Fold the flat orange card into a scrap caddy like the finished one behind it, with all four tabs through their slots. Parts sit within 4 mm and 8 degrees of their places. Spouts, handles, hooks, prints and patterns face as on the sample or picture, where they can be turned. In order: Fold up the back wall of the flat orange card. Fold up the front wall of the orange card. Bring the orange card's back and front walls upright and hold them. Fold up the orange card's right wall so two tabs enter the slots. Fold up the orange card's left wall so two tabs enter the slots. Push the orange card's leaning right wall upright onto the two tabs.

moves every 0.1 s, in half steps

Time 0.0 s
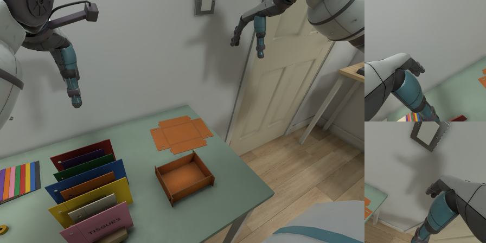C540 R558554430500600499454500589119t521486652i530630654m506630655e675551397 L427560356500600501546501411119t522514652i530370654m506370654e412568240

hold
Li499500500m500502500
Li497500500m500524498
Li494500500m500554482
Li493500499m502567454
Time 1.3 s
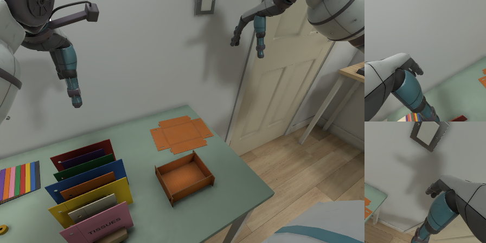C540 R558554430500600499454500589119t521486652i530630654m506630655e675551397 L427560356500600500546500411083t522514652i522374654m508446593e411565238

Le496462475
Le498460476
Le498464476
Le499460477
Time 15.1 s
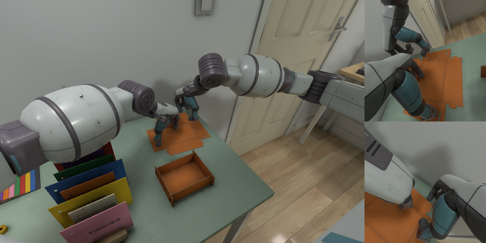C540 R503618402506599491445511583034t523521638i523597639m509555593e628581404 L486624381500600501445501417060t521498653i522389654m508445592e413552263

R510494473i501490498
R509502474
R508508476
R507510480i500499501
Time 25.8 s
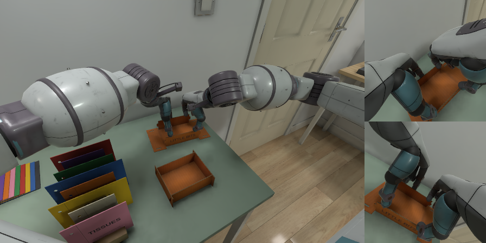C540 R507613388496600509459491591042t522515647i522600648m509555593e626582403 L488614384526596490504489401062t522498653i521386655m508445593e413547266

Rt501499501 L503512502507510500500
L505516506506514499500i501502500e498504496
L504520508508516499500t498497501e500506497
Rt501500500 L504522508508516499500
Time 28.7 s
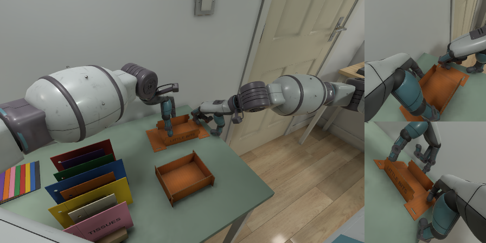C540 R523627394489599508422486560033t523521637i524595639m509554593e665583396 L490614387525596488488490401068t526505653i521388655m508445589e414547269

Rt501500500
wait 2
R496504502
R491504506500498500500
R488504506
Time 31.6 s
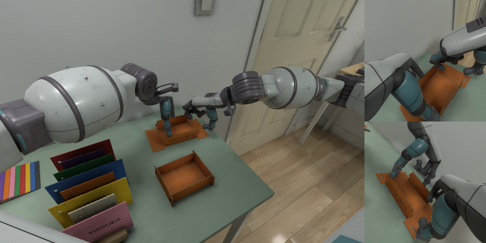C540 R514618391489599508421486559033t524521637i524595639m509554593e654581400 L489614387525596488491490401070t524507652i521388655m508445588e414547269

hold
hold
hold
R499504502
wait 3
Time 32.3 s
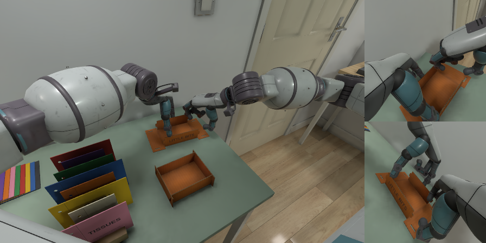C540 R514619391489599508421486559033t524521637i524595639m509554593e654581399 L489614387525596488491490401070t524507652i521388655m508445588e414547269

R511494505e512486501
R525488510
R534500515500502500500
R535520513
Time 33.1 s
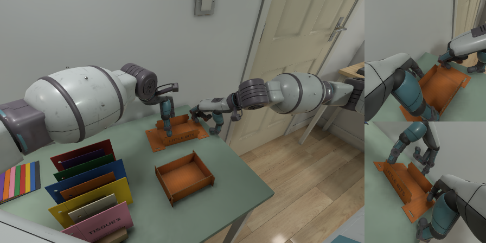C540 R522626394489599508421486560033t524521637i524595639m509554593e663583396 L489614387525596488491490401070t524507652i521388655m508445588e414548269

R499520502
R499514502e500500500
R497508500
R499506502
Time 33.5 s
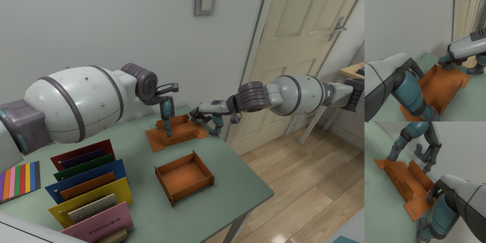C540 R522628394489599508421486560033t523522637i524595639m509554593e663583396 L489614387525596488491490401070t524507652i521388655m508445588e414548269

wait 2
R498504503
R494504501t500499501
R492504501
R490504500
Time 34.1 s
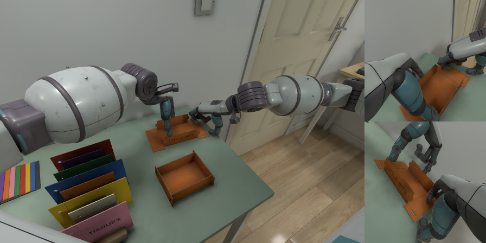C540 R521628394489599508421486560033t523521637i524595639m509554593e663584396 L489614387525596488491490401070t524507652i521388655m508445588e414548269

R491504499
R491504499
hold
Rt502500501
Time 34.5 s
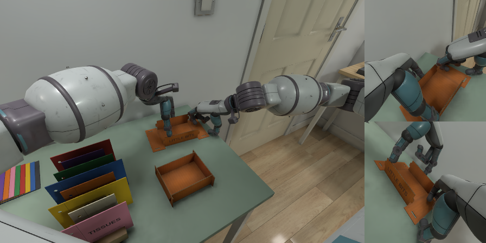C540 R520627393489599508421486560033t522521637i524595639m509554593e661584397 L489614387525596488491490401070t524507652i521388655m508445588e414548269

Rt503500501
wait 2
R496504499t504501500
hold
R494500498
R494496498t505501500
R494492498
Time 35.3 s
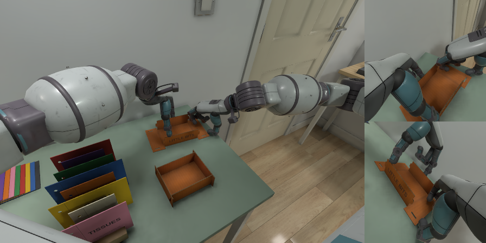C540 R520627393489599508421486560034t523521638i524595639m509554593e661584397 L489614387525596488491490401070t524507652i521388655m508445588e414548269

R494488498t503501499
R491486499
R490486497
R491490499
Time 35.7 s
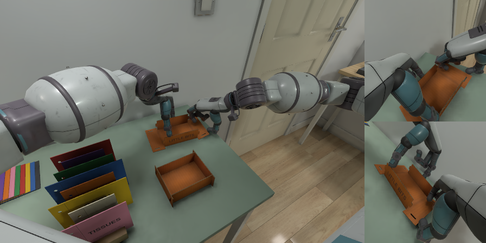C540 R519624393489599508421486560034t523521638i524595639m509554593e660583398 L489614387525596488491490401070t524507652i521388655m508445588e414548269

Rt503502499
R496500499
hold
Rt504502499
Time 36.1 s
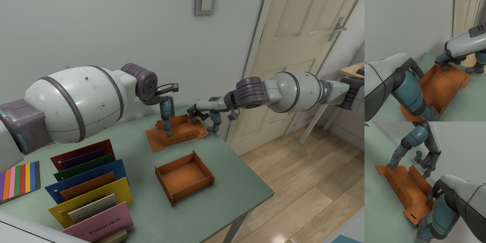C540 R519623393489599508421486560033t523521637i524595639m509554593e660583398 L489614387525596488491490401070t524507652i521388655m508445588e414548269

hold
R491496499
R488488496t504501500
R482482494
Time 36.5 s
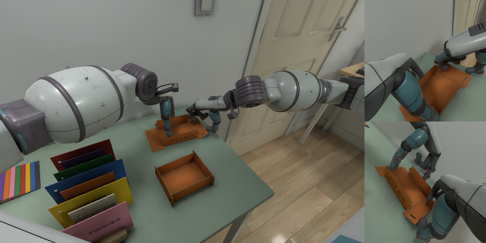C540 R518622392489599508421486560033t524521637i524595639m509554593e659582398 L489614387525596488491490401070t523507652i521388655m508445588e414548269

R479482495
R479486495
R479490492e474494508
R484496496
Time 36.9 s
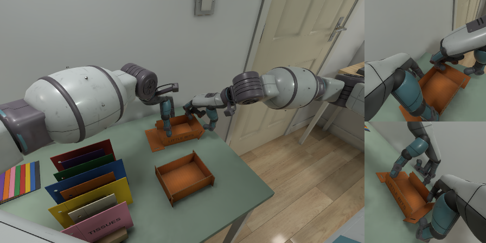C540 R514618391489599508421486560033t525522637i524595639m509554593e654581400 L489614387525596488491490401070t523507652i521388655m508445588e414548269

Rt502501500
hold
hold
R497504500t501501501 L500514503506504499500
Rt500500501 L501514506506506499500
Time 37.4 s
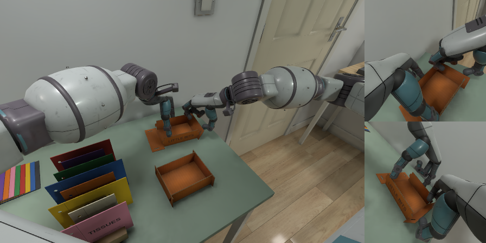C540 R514618391489599508421486560032t525522637i524595639m509554593e653581400 L489614387525596488490490401070t524507652i521388655m508445588e414548269

L501514506506506499500
hold
hold
Rt500501501
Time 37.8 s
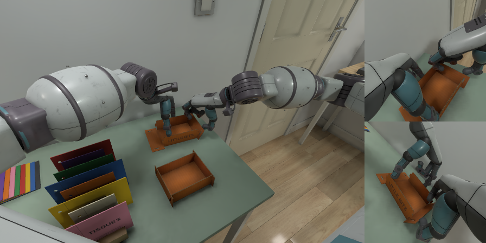C540 R514618391489599508421486560033t524521637i524595639m509554593e653581400 L489614387524596487487490401070t524507652i521388655m508445588e414548270

R497504500
R491502499
R487500498
R484500496
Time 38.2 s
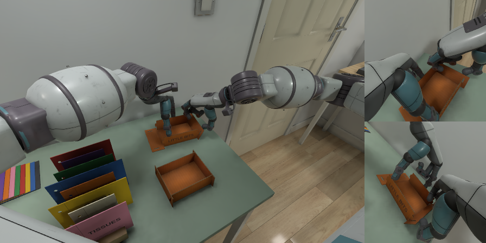C540 R513617390489599508421486560033t523521638i524595639m509554593e652581400 L489614387524596487487490401070t524507652i521388655m508445588e414548270

R484502496t502501500
R484502496
R485502494
R486502495
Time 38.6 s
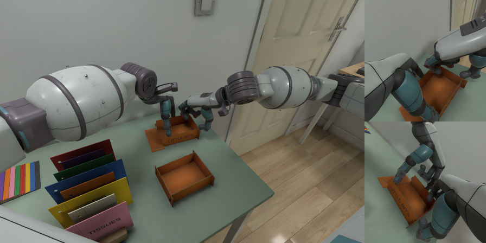C540 R510617389489599508421486560032t524522638i524595639m509554593e648582401 L489614387524596487487490401070t524507652i521388655m508445588e414548270

R490502497
R490502497
R490502497
hold
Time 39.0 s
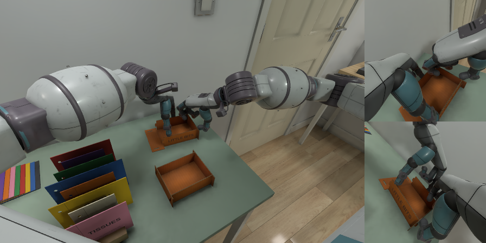C540 R508617388489599508421486560033t522521638i524595639m509554593e646582401 L489614387524596487487490401070t523507652i521388655m508445588e414548270

Rt504501499
Rt504502499
Rt505502499
R496504499 L500510500
R497510500t505502499 L501500498t498492501i500499500m500500501
R500514503t505502499 L501486498t498494501i500496500m500500503
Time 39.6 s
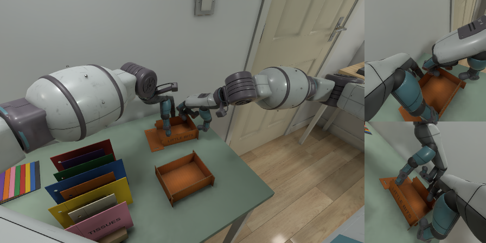C540 R508618388489599508421486559032t524522637i524595639m509554593e646582401 L489614387524596487487490401066t522503653i521388655m508445588e414548269

R500512503t501500500 L497468498t499499500i500494500m500500505e496486485
Rt498499500e502496501 L491454499e498478486
L480456493t500501500e497480480
L471466492
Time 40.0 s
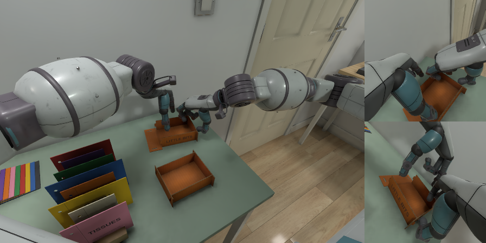C540 R508619389489599508421486560033t524522637i524595639m509554593e647582401 L488606387524596489487492401067t521502653i521382655m508445593e414545266

R500502500 L476482492
hold
hold
hold
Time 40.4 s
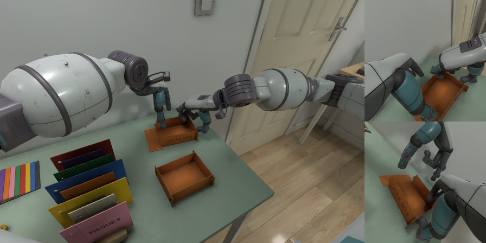C540 R508619389489599508421486560033t524521637i524595639m509554593e647582401 L484604386525596490487493401067t521502653i521382655m508445593e413544264

hold
hold
hold
R501498498
hold
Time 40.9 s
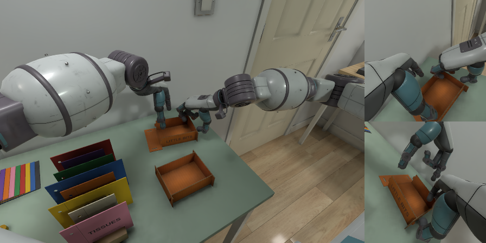C540 R508619389489599508421486560033t524521637i524595639m509554593e647582401 L484604386525596490487493401067t521502653i521382655m508445593e413544264

hold
hold
L496502495502500501500t500498500i500502500
L491504491505500504500t500495500i500505500
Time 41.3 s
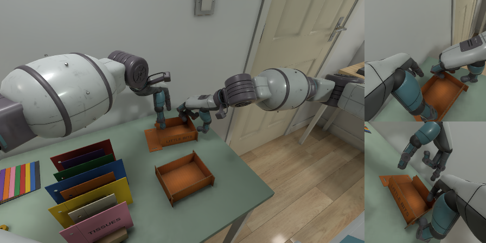C540 R508619388489599508421486560033t524521637i524595639m509554593e647582401 L484604385524597490487493401066t521501653i521383655m508445593e413544264

L485508487508500506500t500492500i500508500
L483510483509500509500t500490500i500510500
L481512479510500510500t500490499i500511497
L479510478510500510500t501490493i501511491
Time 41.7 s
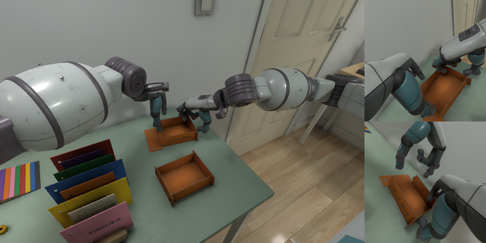C540 R508619388489599508421486560033t524521637i524595639m509554593e647582401 L481606382519598496487498401051t521491653i521394654m508445593e412545258

L478512476510500510500t502489486i501508490
L476512478510502510500t502492486i501504492
L476514478512502511500i501503492
L478514476512500511500t500496493i502505491
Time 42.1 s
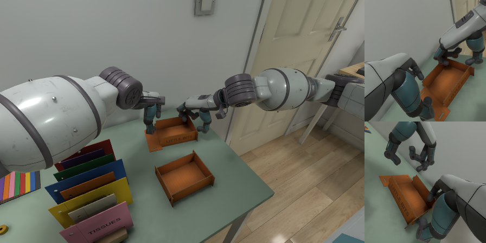C540 R508619388489599508421486560033t524521637i524595639m509554593e647582401 L475609378511599505487506401034t524479638i523405641m508445593e411547249

L479516478512500511500t498499499i501501497e499502464
L481516482510500510500t499500500
L485516484510500510500t500502502i499498502
L486520485509500509500t501501500
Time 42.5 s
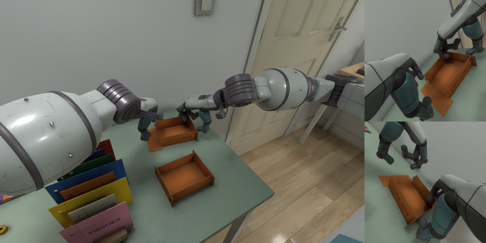C540 R508619388489599508421486560033t524521637i524595639m509554593e647582401 L471612374505599512486512402033t523478638i524405639m508445593e410548242

L488530486
L490538490
L494544495
L498544499
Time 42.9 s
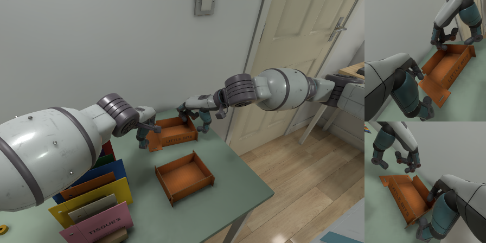C540 R508619388489599508421486560033t524521637i524595639m509554593e647582401 L469620372503599513486514402033t524479637i523405639m508445593e410552239

L500536500
L502528501502500501500
L500520500
L501516498
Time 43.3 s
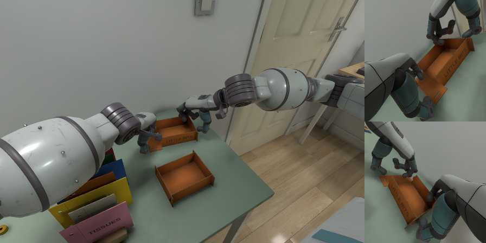C540 R508619388489599508421486560033t524521637i524595639m509554593e647582401 L469626372502599514486514402033t524479637i523405639m508445593e410554239

L500512500
L502512501
L500510500
hold
hold
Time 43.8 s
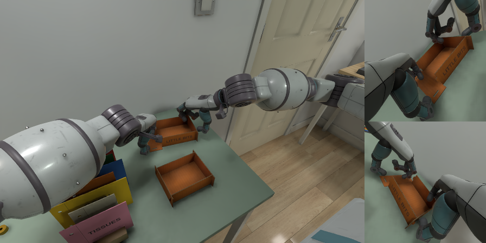C540 R508619388489599508421486560033t524521637i524595639m509554593e647582401 L470627372502599514486514402032t523478636i523405639m508445593e410555240

Lt500501502
R499498502500502500500 L499506502
R500484503500506500500 L500500503t501502502e501492506
R502470504500512500500 L499496502
R497472500500516500500 L496494502500506500500t501501502
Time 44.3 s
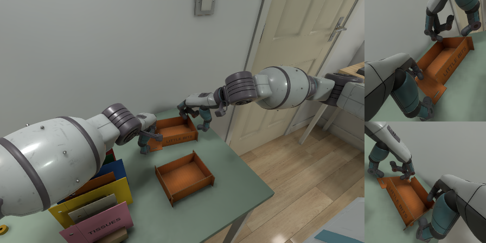C540 R509616389489599509424486563033t524521637i524595639m509554593e646581402 L470626373502599514486514402034t524479638i523405639m508445593e410554240

R492486494500516500500 L494494501500510500500
R491500496 L493498503500508500500t500499500
R494508498 L496504499
R497512500 L497506500t499499499
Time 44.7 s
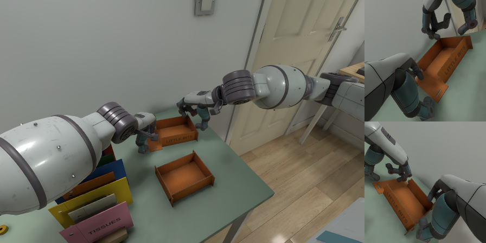C540 R507615388490599510429486569033t524521637i524595639m509554593e642582402 L468626373503599513481514403033t524479638i523405639m508445593e410553240

R498512499 L500506500
R498512499 L500506500
R500512500 L500508500
Lt501501500
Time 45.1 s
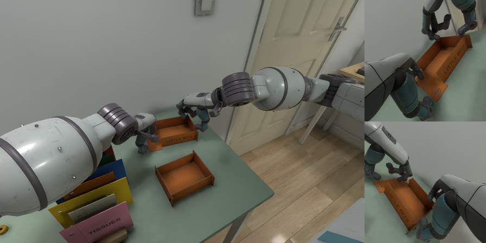C540 R507616388490599510428486568032t523522636i524595639m509554593e641583402 L469627373502599513481514403032t523478637i523405639m508445593e410553240

R499510502t500499502 L499508502t501501500
hold
Rt500498503
Rt501498503 Lt501502501
R498514503t501498502
R498518503t501497502
hold
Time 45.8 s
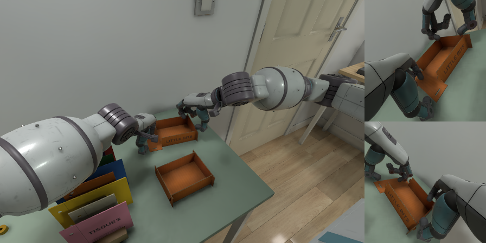C540 R507616388490599509428486568032t523522636i524595639m509554593e641583402 L469627373502599513481513403033t523478637i523405639m508445593e410554240

hold
Rt501497503
hold
Rt501496504 Lt502502502
L500504503
L503504502
L505506504
